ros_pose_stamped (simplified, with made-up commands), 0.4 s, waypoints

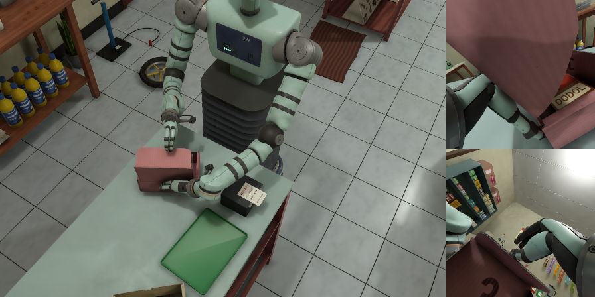R 527 1 1048, 77 46 -44, 38 22 90, 12, tips 13 28 104, 17 52 105, 3 52 105. L 550 32 853, -27 -34 -90, -53 83 -16, 81, tips 13 19 98, 17 -98 100, 3 -98 100. Base. Camera 1151 578 2180, -51 -30 -80, -53 85 2
right_pose: {position: {x: 0.5268, y: 0.0010, z: 1.0477}, orientation: {x: 0.423, y: 0.736, z: 0.460, w: 0.261}}
right_gripper: {position: 0.0117}
right_thumb: {thumb_x: 0.0125, thumb_y: 0.0277, thumb_z: 0.1042}
right_index: {index_x: 0.0174, index_y: 0.0517, index_z: 0.1053}
right_middle: {middle_x: 0.0033, middle_y: 0.0522, middle_z: 0.1055}
left_pose: {position: {x: 0.5496, y: 0.0320, z: 0.8534}, orientation: {x: 0.257, y: -0.941, z: 0.131, w: 0.178}}
left_gripper: {position: 0.0806}
left_thumb: {thumb_x: 0.0128, thumb_y: 0.0191, thumb_z: 0.0982}
left_index: {index_x: 0.0173, index_y: -0.0979, index_z: 0.0996}
left_middle: {middle_x: 0.0032, middle_y: -0.0985, middle_z: 0.1005}
base: {forward: 0.0000, left: 0.0000, turn_left: 0.000}

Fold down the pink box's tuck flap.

right_pose: {position: {x: 0.5300, y: 0.0021, z: 1.0300}, orientation: {x: 0.433, y: 0.752, z: 0.432, w: 0.246}}
right_gripper: {position: 0.0260}
right_thumb: {thumb_x: 0.0125, thumb_y: 0.0184, thumb_z: 0.1053}
right_index: {index_x: 0.0174, index_y: 0.0557, index_z: 0.1053}
right_middle: {middle_x: 0.0033, middle_y: 0.0552, middle_z: 0.1055}
left_pose: {position: {x: 0.5493, y: 0.0313, z: 0.8529}, orientation: {x: 0.256, y: -0.941, z: 0.130, w: 0.178}}
left_thumb: {thumb_x: 0.0136, thumb_y: 0.0190, thumb_z: 0.0983}
left_index: {index_x: 0.0183, index_y: -0.0971, index_z: 0.0988}
left_middle: {middle_x: 0.0033, middle_y: -0.0987, middle_z: 0.1004}
base: {forward: 0.0000, left: 0.0001, turn_left: 0.000}
